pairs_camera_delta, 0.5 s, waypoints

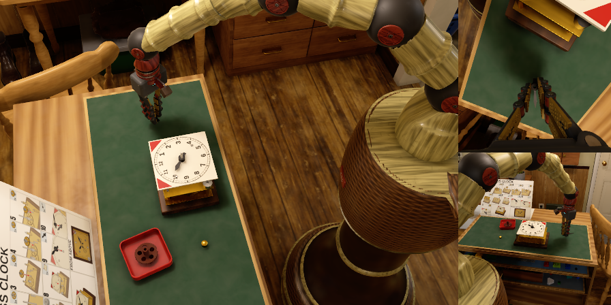R -225 -117 1475, -3 57 82, -72 56 -42, 16. Base. Camera 1220, 3 -57 -82

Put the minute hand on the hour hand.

position x=+59 y=+35 z=-148 rotation rx=-0.1 ry=+0.3 rz=-0.2 grip=-5 | base forward=+0 left=+0 turn_left=+0.0
